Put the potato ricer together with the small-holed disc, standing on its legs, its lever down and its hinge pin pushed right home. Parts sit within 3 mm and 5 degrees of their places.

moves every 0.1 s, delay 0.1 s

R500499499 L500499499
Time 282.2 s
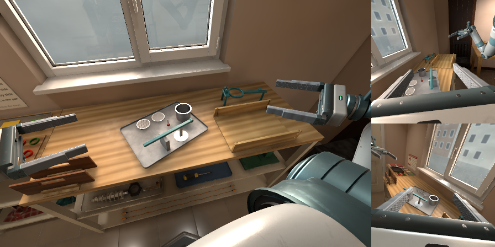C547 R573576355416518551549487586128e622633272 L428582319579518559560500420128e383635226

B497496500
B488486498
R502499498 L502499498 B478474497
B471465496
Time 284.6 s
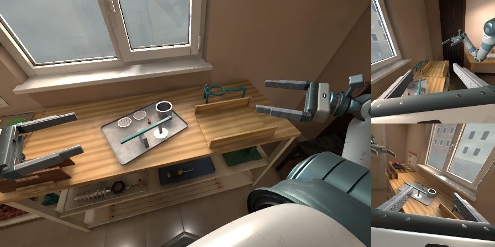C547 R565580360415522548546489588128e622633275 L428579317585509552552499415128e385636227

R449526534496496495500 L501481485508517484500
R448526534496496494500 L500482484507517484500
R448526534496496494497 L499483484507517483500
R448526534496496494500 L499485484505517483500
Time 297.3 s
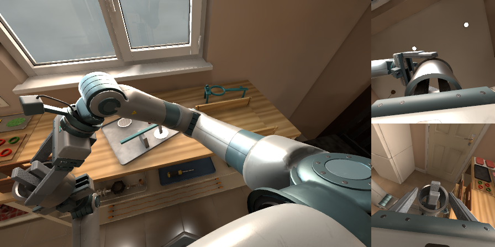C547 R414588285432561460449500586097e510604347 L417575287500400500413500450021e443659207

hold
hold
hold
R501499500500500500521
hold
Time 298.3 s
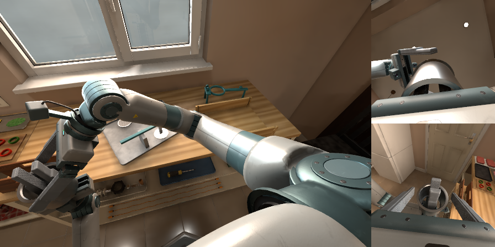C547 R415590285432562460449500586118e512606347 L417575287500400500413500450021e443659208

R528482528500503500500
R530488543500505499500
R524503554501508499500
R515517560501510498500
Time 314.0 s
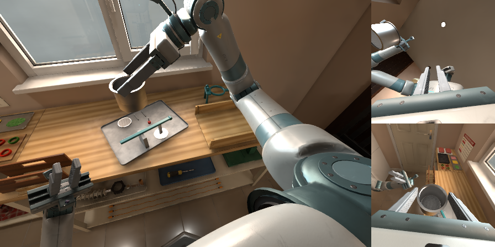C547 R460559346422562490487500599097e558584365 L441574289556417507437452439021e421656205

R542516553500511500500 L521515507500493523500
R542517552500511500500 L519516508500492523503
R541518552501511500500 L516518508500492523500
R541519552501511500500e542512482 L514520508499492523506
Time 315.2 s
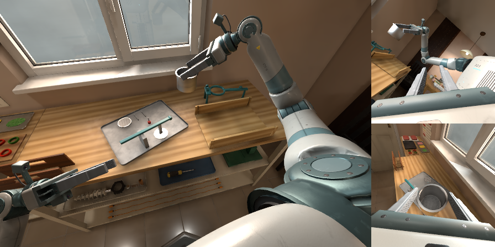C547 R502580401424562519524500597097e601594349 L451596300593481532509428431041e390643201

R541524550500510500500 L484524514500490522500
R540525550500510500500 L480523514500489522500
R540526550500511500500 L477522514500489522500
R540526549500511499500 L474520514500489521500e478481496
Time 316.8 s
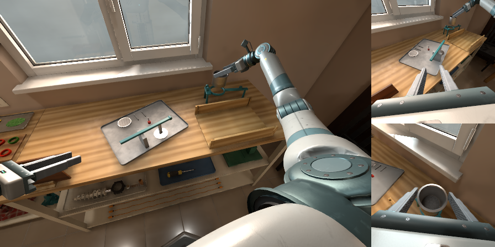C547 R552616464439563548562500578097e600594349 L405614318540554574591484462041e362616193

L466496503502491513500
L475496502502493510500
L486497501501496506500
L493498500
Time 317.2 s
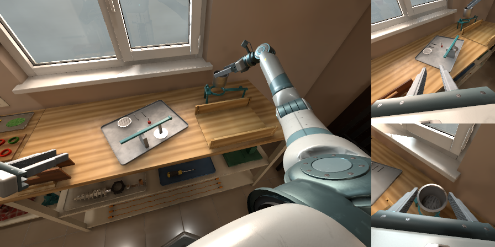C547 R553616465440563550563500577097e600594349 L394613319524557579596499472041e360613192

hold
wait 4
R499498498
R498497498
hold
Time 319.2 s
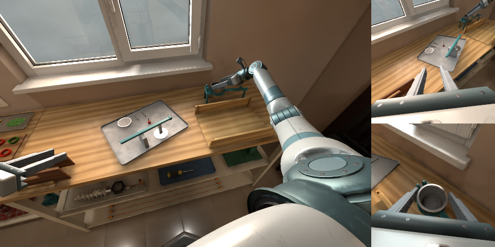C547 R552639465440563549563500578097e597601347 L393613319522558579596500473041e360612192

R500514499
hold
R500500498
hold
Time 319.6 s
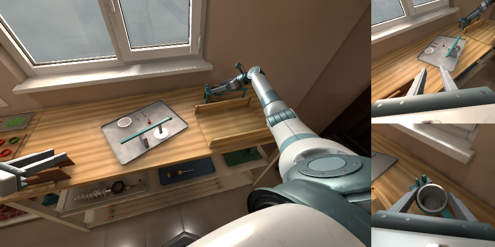C547 R552644465440563549563500577097e594604347 L393613319522558579596500473041e360612192

R500499498500500499500
hold
hold
hold
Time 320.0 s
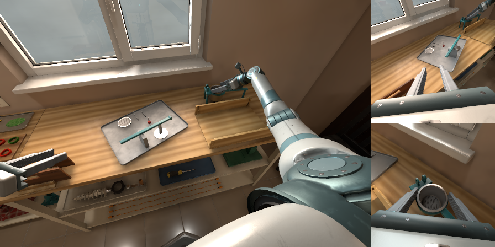C547 R552644465440563549563500577097e594604347 L393613319522558579596500473041e360612192

R499500499500500500517
hold
hold
R500498499
R502490497
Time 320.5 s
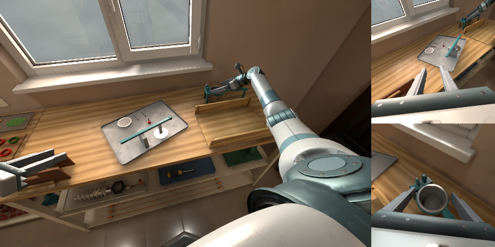C547 R552645465440563549564500577114e594604347 L393613319522558579596500473041e360612192

R505478494
R503464488501499499500
R496454481
R480454475500498499500
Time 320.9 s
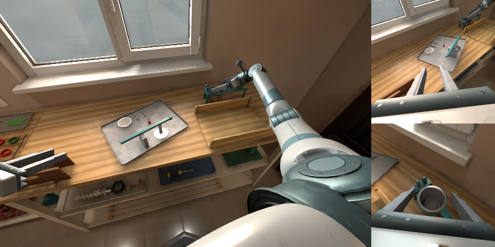C547 R553639464440563549563500577114e597603346 L393613319522558579596500473041e360612192

R463463471499498499500e509501494
R450476468498497498500e498506497
R443484467498497498500e492509500
R440489467498497498489e488509502
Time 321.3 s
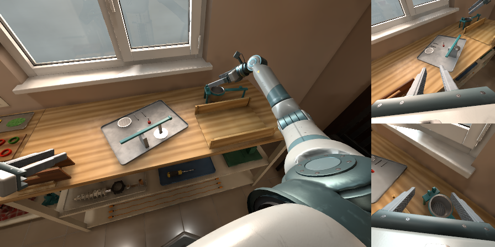C547 R543626455441565548562499578114e602603343 L393613319522558579596500473041e360612193

R440491467498497498500e485509504
R440493467498496498460e481509505
R440496467498496498462
R440499467498497498461
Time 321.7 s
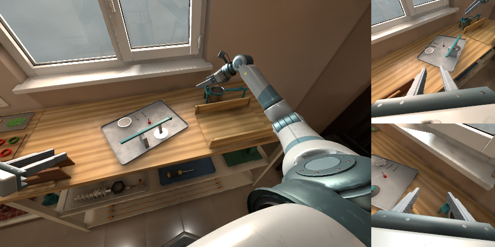C547 R522623444441568544559499580073e599606343 L393613319522558579596500473041e360612192

R439503466498497498500
R440505467498497498494
R440508467498496498500e465514506
R441511468498497498500e463515505
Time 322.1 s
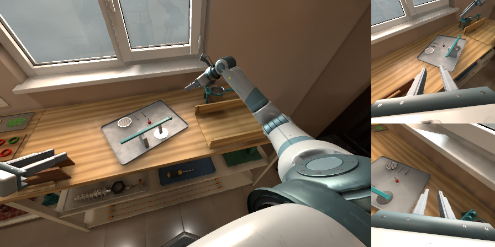C547 R502624433442570541557499582029e591610345 L393613319522558579596500473041e360612192

R442513468498497498500e461515504
R442515468498497498500e461514502
R443517468498497498500e459514501
R443520468498497498500e458515499
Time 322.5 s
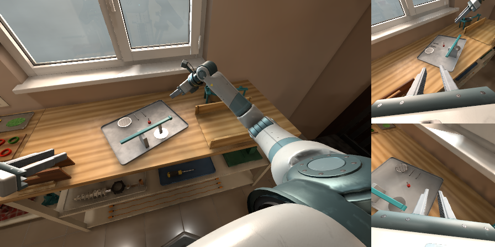C547 R482629422442573537554499584029e578615346 L393613319522558579596500473041e360612192

R444522469499497498500
R447523471499497498500
R452522473499498498500
R460519478499498498500
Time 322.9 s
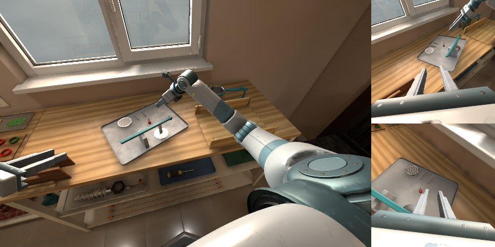C547 R462636412443575534551500586029e565620345 L393613319522558579596500473041e360612192

R470515482
R481510488
hold
hold
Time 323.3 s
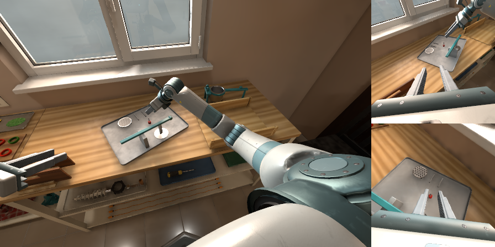C547 R450642405444576532549499587029e556623344 L393613319522558579596500473041e361612192

R500499499
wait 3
R501499500
R502500501 L502499500
L503499500
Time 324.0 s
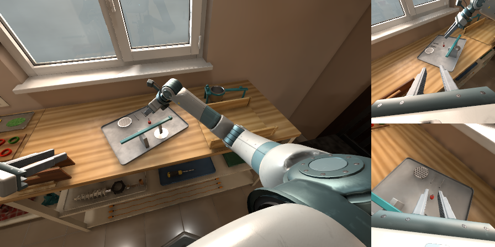C547 R449643405444576532549500587029e555623344 L393613319522558579596500473041e360612192

hold
L502499500
hold
hold
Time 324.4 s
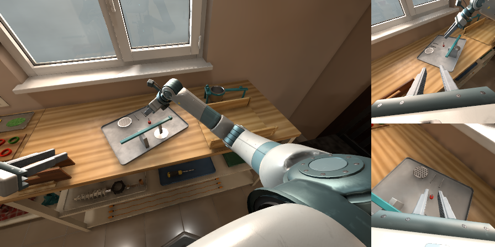C547 R450643405444576532549500587029e556623344 L394613320522558579596500473041e361613193

Re502495505
Re510485512
R501498499e517475519
Re520469522
Re520467522
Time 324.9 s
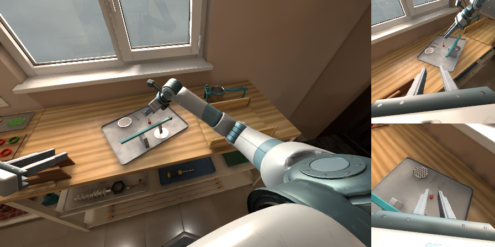C547 R449643405444576532549499587029e559619347 L394613320522558579596500473041e361613193

Re518465522
Re515464521
Re513463520
R501499499499499500500e510464518
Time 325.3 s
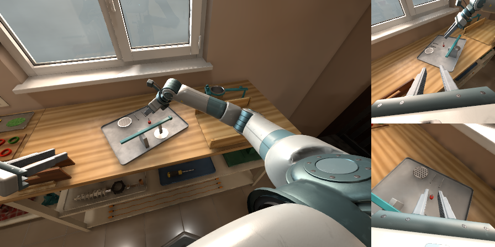C547 R449643405444576533549499587029e565608354 L394613320522558579596500473041e361613193

Re508463517
Re506463516
Re504463515
Re502464514
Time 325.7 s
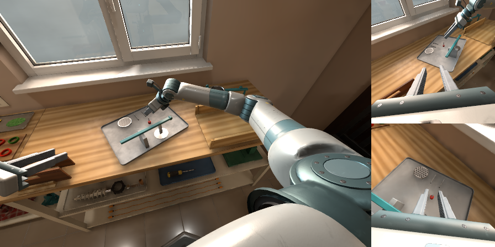C547 R449643405444577532549499587029e569595360 L394613320522558579596500473041e361613193

R502499499e500464513
Re499464512
Re496464511
R501499499e495463510
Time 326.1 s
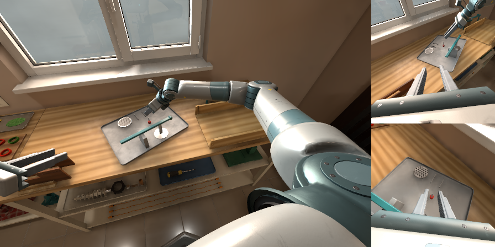C547 R450643405444577532549500587029e570583364 L394613320522558579596500473041e360613193

Re494463509
Re492465508
Re490465507
Re486463507
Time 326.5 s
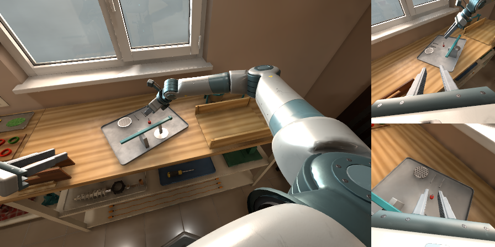C547 R450643405444576532549500587029e569570368 L394613320522558579596500473041e360613193

Re484464506
Re487472504
hold
hold
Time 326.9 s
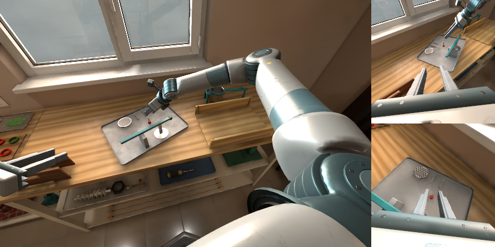C547 R450643405444576532549500587029e565559369 L394613319522558579596500473041e361613193

hold
hold
R501501499
R499509501
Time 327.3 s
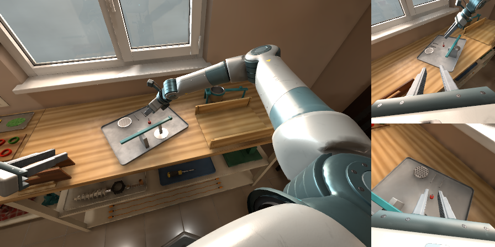C547 R450643405444577531549500587029e565557369 L394613319522558579596500473041e361613193

R496519502
R493529504500501500500e484519500
R492533505e481520500
R493532504
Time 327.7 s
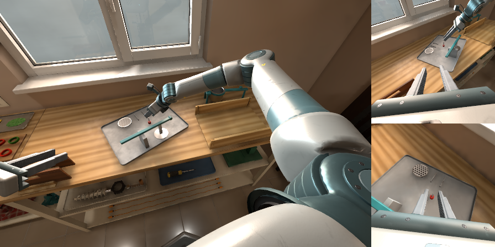C547 R448650406444577531549500587029e562561370 L394613320522558579596500473041e360613193

R494526504
R496519502
R498513502
R499507500
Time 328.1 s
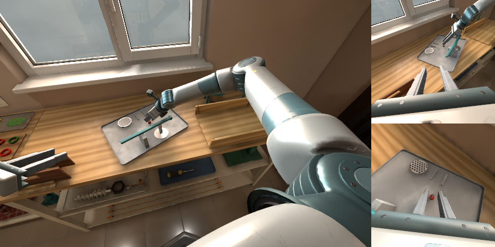C547 R446659408444577532549500587029e557567369 L394613319522558579596500473041e360613193

hold
hold
hold
R501499499500500500470
hold
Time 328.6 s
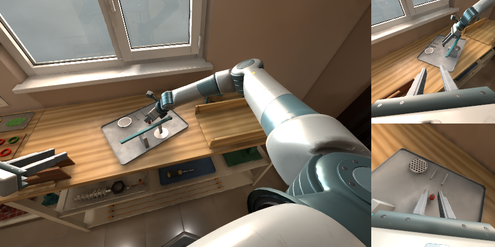C547 R446660408444577532549500587029e557568369 L394613319522558579596500473041e360613193

hold
hold
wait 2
R501487499 L512499505501502500500
R502474498499501501500e504481502 L525498512503504499500
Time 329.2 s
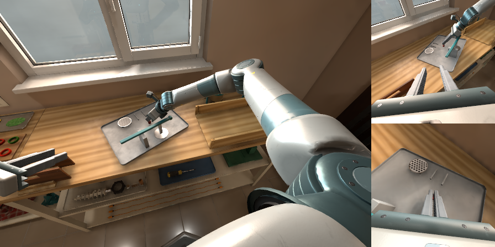C547 R446660408444577532549500587005e557568369 L394613319522558579596500473041e360613193

R504460494496503502500 L541497520504507499500
R508456488492506504500 L551496525505509498500
R511460483488509506500 L558496528506511498500
R513469480485511508500 L560496529506511497500
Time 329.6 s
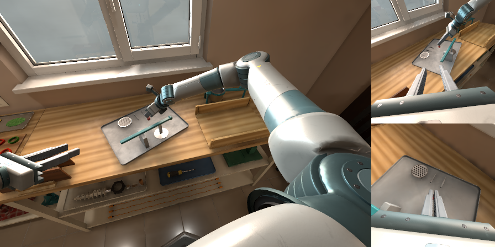C547 R447650407444577531552504585005e560561370 L405613325528554579594500466041e364618202

R514476478483512508500 L561496529507511497500
R514478477483513508500 L561496529506511497500
R514477476483512508500e524494496 L560496529506511497500
R515477475483512507500e525494495 L560496528506511497500
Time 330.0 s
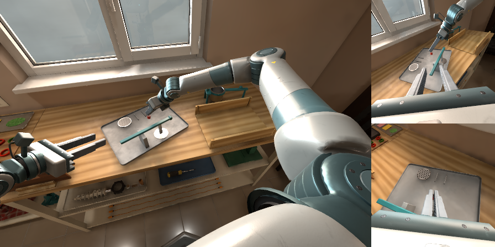C547 R451640400441577525562524574005e570559369 L425612336540547578589500454041e371626217

R515475474483512507500e525493495 L560496528506511496500e530515542
R515475472482512507500e525495494 L559496528506511496500
R515474472482512507500e527495493 L554497525505510496500
R515473472482511507500e525494493 L548495522505508497500
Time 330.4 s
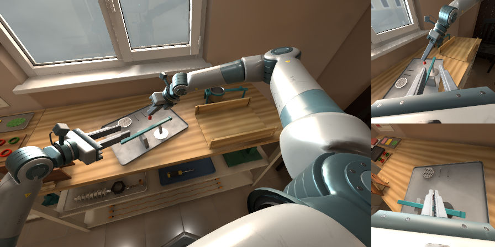C547 R456633391437576519569543557005e579557367 L445611346552540575582500443041e381631231

R516473470482511507500e526493492 L537497516504506497500e520505525
R516472468482511506500 L527497511503505498500e515504518
R517470466482511506500 L515497506
R518472465482511505500
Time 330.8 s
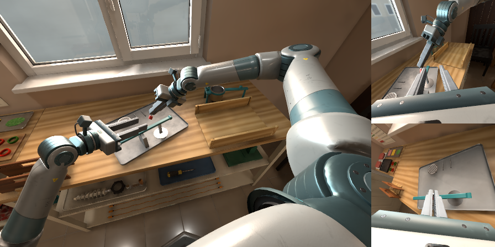C547 R461623382433574512572559536005e589554363 L459610353560535572577500436041e388633240

R517474467483510505500
R515476471484508504500
R512481476487506503500
R509486482491504502500
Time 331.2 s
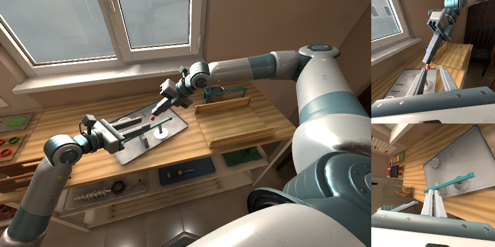C547 R467614371430571505571569514005e598553360 L461610354561534571576500435041e390634242

R505491489495503501500
hold
hold
R499499498
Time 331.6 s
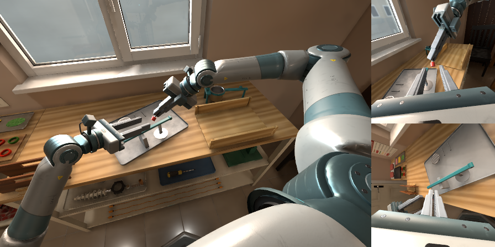C547 R470611367429570503570571505005e602552358 L461610354561534571576500435041e390634242

hold
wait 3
R499499498 L498498498
hold
hold
